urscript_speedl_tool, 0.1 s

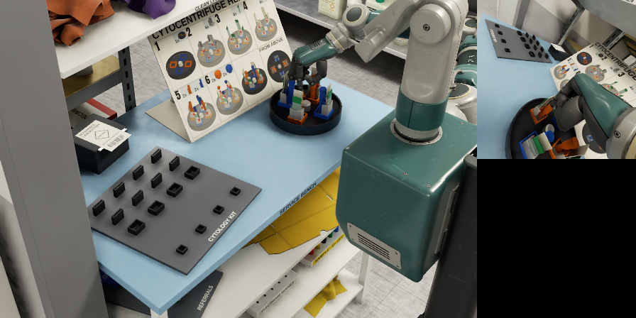R 156 1000 1482, -23 96 -14, -95 -26 -17, 0, tips 21 44 81, 17 46 124, 6 43 75, -10 40 66, -23 39 60. Base. Camera 1113, 0 64 77, 100 0 0

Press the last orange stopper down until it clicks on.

speedl(in_tool([0.000, 0.000, 0.000, 0.00, 0.00, 0.00]), a=5)
rq_move(255)
set_thumb([0.000, 0.000, 0.000])
set_index([-0.002, 0.006, 0.010])
set_middle([0.000, 0.000, 0.000])
set_ring([0.000, 0.000, 0.000])
set_little([0.000, 0.000, 0.000])
set_base([0.000, 0.000, 0.00])
